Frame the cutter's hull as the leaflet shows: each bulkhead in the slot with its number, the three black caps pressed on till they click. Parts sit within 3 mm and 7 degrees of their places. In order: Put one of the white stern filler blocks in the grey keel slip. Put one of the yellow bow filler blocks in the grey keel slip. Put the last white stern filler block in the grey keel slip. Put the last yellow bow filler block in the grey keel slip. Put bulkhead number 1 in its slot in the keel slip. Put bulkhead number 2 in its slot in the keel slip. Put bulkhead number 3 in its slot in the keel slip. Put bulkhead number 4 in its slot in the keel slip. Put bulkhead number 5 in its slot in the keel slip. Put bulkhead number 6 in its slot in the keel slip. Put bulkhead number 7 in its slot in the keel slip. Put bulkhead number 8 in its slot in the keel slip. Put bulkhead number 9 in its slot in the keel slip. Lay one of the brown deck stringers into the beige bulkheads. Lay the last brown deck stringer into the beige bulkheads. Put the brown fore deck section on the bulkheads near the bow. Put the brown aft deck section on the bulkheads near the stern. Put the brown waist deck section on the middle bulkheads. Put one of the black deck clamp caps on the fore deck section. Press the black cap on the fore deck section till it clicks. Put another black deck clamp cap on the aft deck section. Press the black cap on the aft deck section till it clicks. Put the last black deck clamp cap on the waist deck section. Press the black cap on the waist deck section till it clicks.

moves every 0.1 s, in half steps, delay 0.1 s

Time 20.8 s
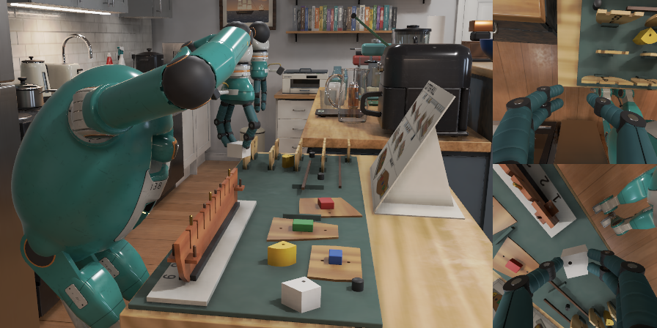C513 R495563558500600500424500564034t500474645i512526647m488526647e475523489 L512559693500600500484500401034t500526645i512475647m488475647e454518737

R462502414499458501500e411506436
R473512440499470501500e430502456
R486520469499482501500
R497514489
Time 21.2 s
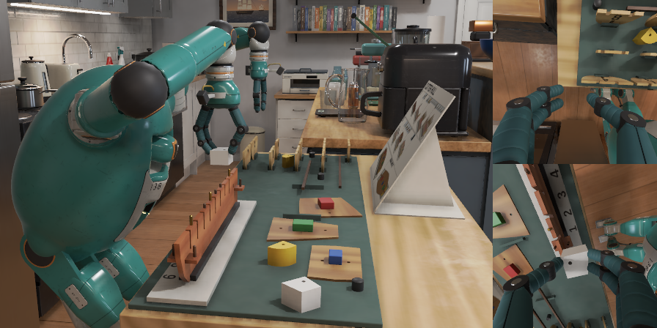C513 R487564540500600499408500539034t500474645i512526647m488526647e457525476 L512559693500600500484500401034t500526645i512475647m488475647e454518737

R500506497
hold
R500500500
hold
R504506499501498501500
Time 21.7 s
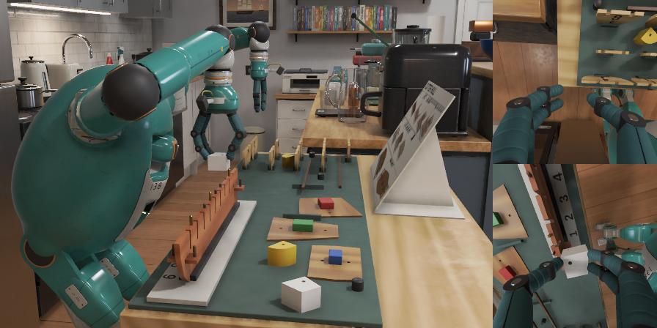C513 R487566539499600499407499536034t500474645i512526647m488526647e455525475 L512559693500600500484500401034t500526645i512475647m488475647e454518737

R506512497
R509514497
R509512497
R506510500
